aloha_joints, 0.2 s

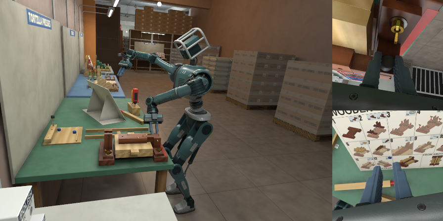R joints 121 52 -106 97 -77 63 12, 559 -212 1138, 48 30 -82, 53 -85 0, 18. L joints 103 62 -128 109 -121 93 -40, 415 453 894, 3 65 -76, -100 3 0, 20. Torso joints 392. Base. Camera 720 1556 1387, -30 -91 -29, -95 29 8
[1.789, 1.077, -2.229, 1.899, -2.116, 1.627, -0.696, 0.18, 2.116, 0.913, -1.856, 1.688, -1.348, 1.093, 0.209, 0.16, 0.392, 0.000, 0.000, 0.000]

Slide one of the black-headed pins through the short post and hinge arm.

[1.789, 1.078, -2.229, 1.897, -2.117, 1.625, -0.697, 0.32, 2.116, 0.912, -1.856, 1.687, -1.347, 1.093, 0.209, 0.16, 0.392, 0.000, 0.000, 0.000]
